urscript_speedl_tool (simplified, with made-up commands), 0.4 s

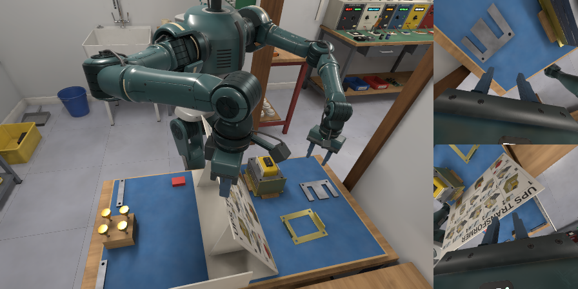R 35 376 300, 0 100 1, -23 1 -97, 29. L 399 589 603, 0 100 0, -75 0 66, 50. Base. Camera 693, 3 66 75, 100 -4 0

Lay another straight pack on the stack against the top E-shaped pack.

right: speedl(in_tool([-0.164, 0.073, 0.124, 0.01, -0.07, 0.56]), a=5)
right: rq_move(189)
left: speedl(in_tool([0.000, 0.000, 0.000, 0.00, 0.00, 0.00]), a=5)
left: rq_move(140)
set_base([0.000, 0.000, 0.000])
